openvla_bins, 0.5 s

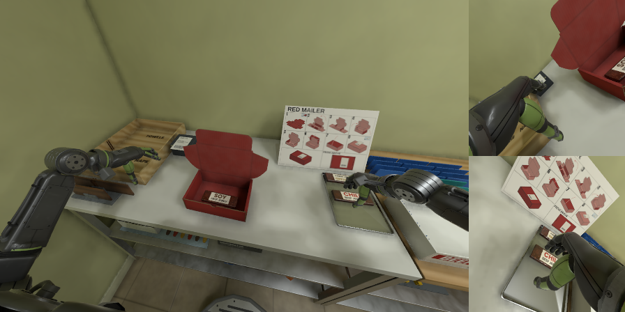R 436 145 581, 0 74 67, 19 -66 73, 67, tips 15 6 124, 21 88 125, 4 88 125, -12 88 121, -27 90 109. L -332 50 594, 12 58 81, -45 76 -47, 96, tips 15 12 123, 21 -104 125, 4 -106 126, -13 -106 121, -28 -103 103. Base. Camera 581, 0 -75 -66

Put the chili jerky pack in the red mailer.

193 123 144 124 126 128 179 128 128 128 128 128 128 128 128 128 128 128 128 128 129 128 128 128 128 128 128 128 255 128 128 128 128 128 128 128 128 128 128 128 128 128 128 128 128 128 128
